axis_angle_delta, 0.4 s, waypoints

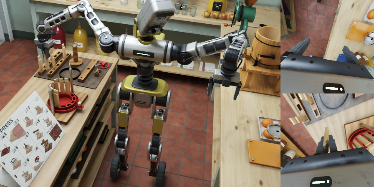R -40 -669 222, -1 -1 -100, 19 98 -1, 13. L 366 424 426, 0 0 -100, 0 100 0, 110. Base. Camera 1578 244 1273, -79 -13 -60, -20 98 5

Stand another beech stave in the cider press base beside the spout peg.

right position: 11.5 7.4 6.1; rotation: 0.03 -0.04 -1.00 9.0; gripper: 0.0
left position: 0.0 0.0 0.0
base: 0.0 0.0 0.0
